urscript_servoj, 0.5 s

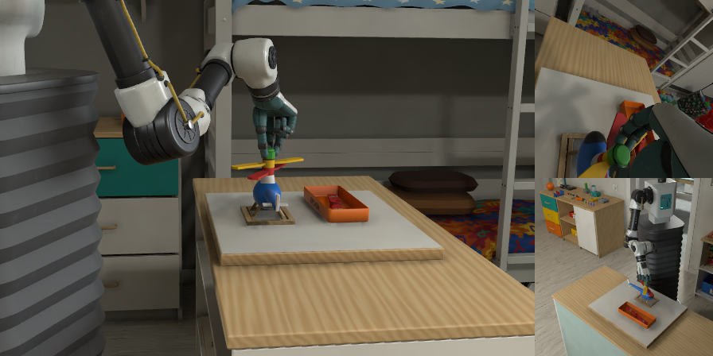R joints 8 17 107 14 -79 7, 464 -320 170, 0 1 -100, 100 -4 0, 22, tips 15 29 124, 24 66 125, 6 66 125, -10 41 57, -21 41 52. Torso joints 453. Base. Camera -952 -856 419, 92 35 -20, 36 -93 2
servoj([0.1384, 0.2962, 1.8745, 0.2375, -1.3704, 0.1271])
rq_move(196)
set_thumb([0.015, 0.029, 0.124])
set_index([0.024, 0.066, 0.125])
set_middle([0.006, 0.066, 0.125])
set_ring([-0.010, 0.041, 0.057])
set_little([-0.021, 0.041, 0.052])
set_torso([0.453])
set_base([0.000, 0.000, 0.0000])

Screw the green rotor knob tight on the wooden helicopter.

servoj([0.2915, -0.0243, 1.6109, -0.5903, -1.5761, 0.9794])
rq_move(235)
set_thumb([0.016, 0.040, 0.121])
set_index([0.023, 0.062, 0.124])
set_middle([0.006, 0.060, 0.123])
set_ring([-0.010, 0.043, 0.056])
set_little([-0.021, 0.041, 0.051])
set_base([0.000, 0.000, -0.0001])
